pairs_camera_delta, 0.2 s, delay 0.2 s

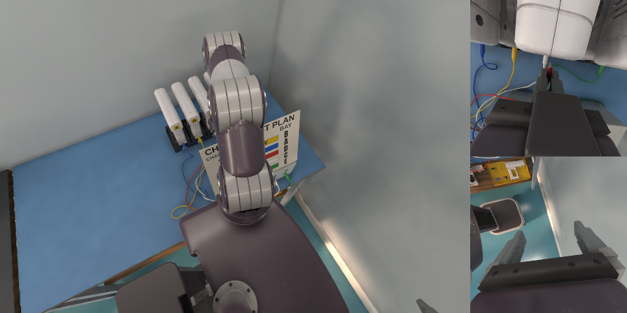R 399 261 406, 15 5 99, 89 -43 -12, 94. L -70 -122 978, -16 16 97, 89 -40 21, 10. Base. Head 63 63. Camera 932, 0 -45 -89

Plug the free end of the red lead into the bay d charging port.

R: position x=-1 y=+0 z=-1 | L: position x=+6 y=+0 z=+9 grip=-10
